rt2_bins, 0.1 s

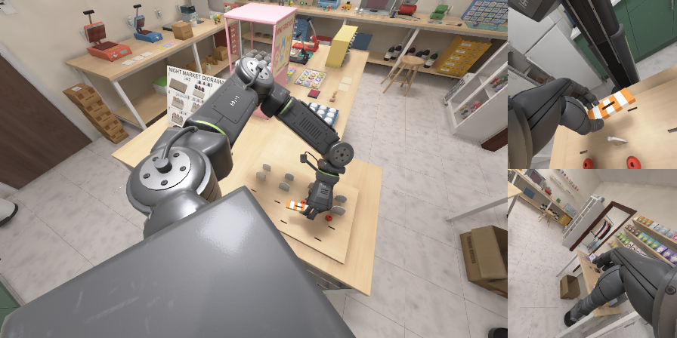R 481 -351 1311, 38 0 -92, 92 0 38, 81, tips 13 -10 103, 18 89 104, 3 90 105, -11 90 102, -24 88 86. L 361 153 951, -10 5 -99, 74 67 -4, 21, tips 12 -21 104, 20 -54 106, 5 -55 105, -8 -36 47, -18 -35 43. Base. Head 57 54. Camera 94 60 1473, 32 50 -80, 84 -55 0

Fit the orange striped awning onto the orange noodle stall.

0 128 128 128 128 128 128 0 128 128 128 128 128 128 128 128 128 128 128 128 128 128 128 119 148 130 128 129 152 234 128 128 128 128 128 128 128 128 128 128 128 128 128 128 128 128 128 128 128 128
